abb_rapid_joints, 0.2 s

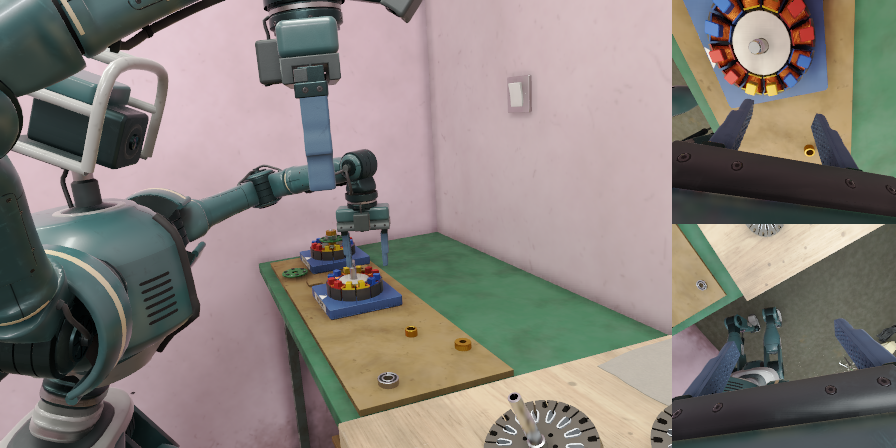R joints -15 144 42 77 -40 111 -155, 385 -298 410, 0 0 -100, 0 -100 0, 110. L joints 99 58 -86 100 -84 101 123, 459 294 128, 0 1 -100, 98 -18 0, 67. Torso joints 325. Base. Camera 389 -768 465, 1 97 -23, 99 -3 -10
T_ROB_R: MoveAbsJ [-15.0,143.6,42.2,77.0,-40.0,111.3,-155.1], vmax, fine, tool0;
T_ROB_R: g_MoveTo 110.0;
T_ROB_L: MoveAbsJ [98.8,57.7,-86.0,100.1,-83.7,100.5,122.7], vmax, fine, tool0;
T_ROB_L: g_MoveTo 67.4;
Set_torso [325.3];
Set_base [0.0,0.0,0.0];

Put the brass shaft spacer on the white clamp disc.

T_ROB_L: MoveAbsJ [96.5,49.2,-86.5,96.4,-85.1,98.2,125.7], vmax, fine, tool0;
Set_base [-0.3,0.2,0.0];
